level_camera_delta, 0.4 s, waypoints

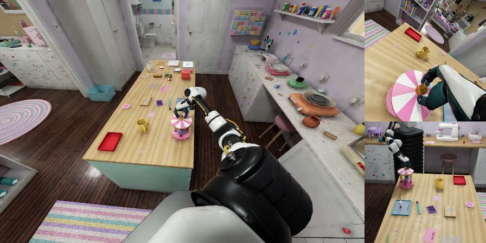R -6 603 619, 1 100 -1, -97 1 24, 32, tips 16 22 124, 24 69 125, 6 70 126, -10 43 57, -22 42 51. Base. Head -44 47. Camera 803, 0 73 69, 100 0 0

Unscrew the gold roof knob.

R500500500501581500501t499501500i499502500m500502500r500497507l501497507 B500500500
